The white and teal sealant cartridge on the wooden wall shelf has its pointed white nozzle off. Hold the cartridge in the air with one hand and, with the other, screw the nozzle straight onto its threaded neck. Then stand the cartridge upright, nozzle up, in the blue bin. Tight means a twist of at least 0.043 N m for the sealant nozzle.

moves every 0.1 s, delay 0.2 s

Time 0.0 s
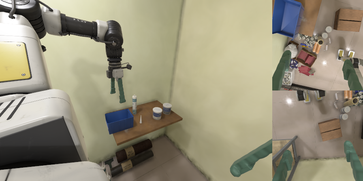C522 R561557270500600500446500584124e587477202 L473568389500600500555500416124e416478342

hold
R500503500 L500503500
R500510500e502509501 L500510500e498514505
R500518500e503518502 L500518500e497526508
R500524501e505523502 L500524501e497531509
R501526501e506523503 L501526501e497531509
R501523500e505522502 L500523500e498528507
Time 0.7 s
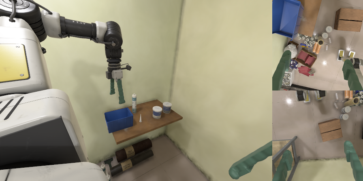C522 R560558270500600500446500584124e588478202 L471570388500600500555500416124e414481344

R500520500e504520501 L500521499e499526505
R500519499e503519501 L500519499e499525504
R500517500e502518501 L500517500e499524503
R499511500e500514500 L499511500e499519502
R499503500 L500503500e499510501
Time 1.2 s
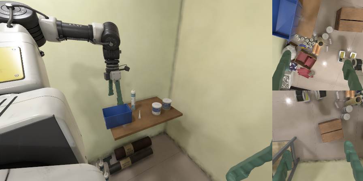C522 R558559268500600500446500584124e587478201 L469570387500600500555500417124e410485345

hold
hold
hold
hold
R499502502500501502460 L501502506501499500460
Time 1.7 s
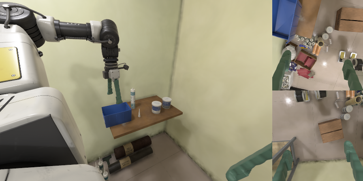C522 R557557268500600500446500584124e587477201 L469568386500600500555500416124e409485345

R498504505501503503460e504501498 L503503513502497499500e504496499
R496507510503506506460e507503495 L506506524504494497500e507492498
R494509514504508509465e512508494 L508508535506491496500e510493499
R494512517505510512500e520518496 L510510545507489495500e510502506
R493513520506511513500e527527498 L511511551508488494500e508510513
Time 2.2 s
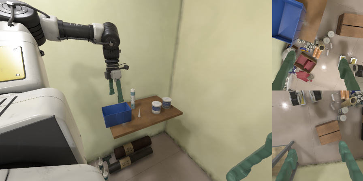C522 R556560272492600504453492588087e590479200 L471571397503600506562502422091e413483345

R492513522506512514500 L512512553509488494500
R491513522506512514500 L512512553510487494500
R492513521506512513500 L513511553510487494500e508520519
R493513520506512513500 L512511553510487494500
R493513521506512514500 L511512554509487494500
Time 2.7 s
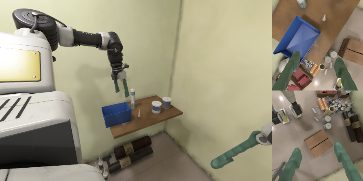C522 R551567283470594518478475594079e603496200 L477577425510597522579506439084e419490354

R492513521506511514500 L512512554509487493500
R492513521506511514500 L512511553510487493500
R492513521506512514500 L511511553510487494500
R493512521506512513500 L511511553510487494500
R493512521506512513500 L512511553510488494500
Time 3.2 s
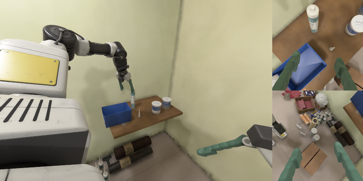C522 R547575295453580536508463593079e614516198 L483583454512591540592505461084e430499363

R494511519506511512500 L510510548509489494500
R495509516505509511500 L508508540508490495500
R496506511504506508500 L506505529506493496500
R497504506502504504500 L504503518504496498500
R499502502501502502500 L502501508503498499500
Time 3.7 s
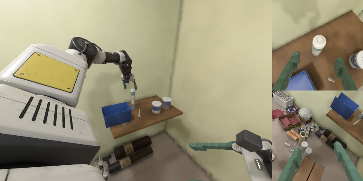C522 R543580304445566552532459586079e618534196 L487588477511583554598501480084e444508370

hold
R500500500
L500500500
L500502501
L501505504
